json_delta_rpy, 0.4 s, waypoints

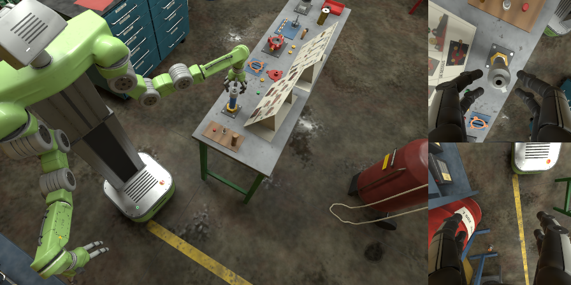R 434 -377 215, 0 0 -100, 0 100 0, 126, tips 18 -74 147, 18 74 147, -18 74 147, -18 -74 147. L 321 694 203, 0 0 -100, -86 -51 0, 58, tips 19 37 146, 18 -37 146, -18 -37 146, -18 37 147. Base. Camera 794 -93 1261, -28 37 -88, 76 65 3

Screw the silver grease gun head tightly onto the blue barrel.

{"right": {"position": {"x": 0.2, "y": -0.2, "z": -0.2}, "rotation": {"roll": 0.1, "pitch": 0.0, "yaw": 0.0}}, "left": {"position": {"x": 0.3, "y": -0.1, "z": 0.0}, "rotation": {"roll": -0.1, "pitch": 0.1, "yaw": 5.5}, "thumb": {"thumb_x": -0.4, "thumb_y": 0.8, "thumb_z": 0.0}, "index": {"index_x": 0.0, "index_y": -0.1, "index_z": 0.0}, "middle": {"middle_x": 0.0, "middle_y": 0.3, "middle_z": 0.0}, "ring": {"ring_x": 0.0, "ring_y": -0.1, "ring_z": 0.1}}, "base": {"forward": 0.2, "left": -0.6, "turn_left": 0.0}}
